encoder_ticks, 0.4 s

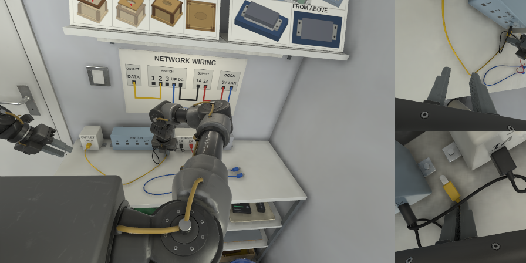R joints 91 23 -109 80 -65 -15 -18, 655 -229 20, 33 -9 -94, -27 -96 0, 3. L joints 106 45 -112 124 -38 -6 -8, 506 138 158, 28 -55 -79, 1 -82 57, 31. Torso joints 686. Base. Camera -46 -238 654, 81 -15 -57, -11 -99 11
3080,2308,803,2956,1304,1877,1848,3,3257,2559,777,3459,1610,1982,1962,31,686,0,0,2048

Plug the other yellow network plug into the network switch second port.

3082,2344,810,3061,1278,1840,1909,0,3248,2462,808,3452,1602,1914,2048,31,686,0,0,2048
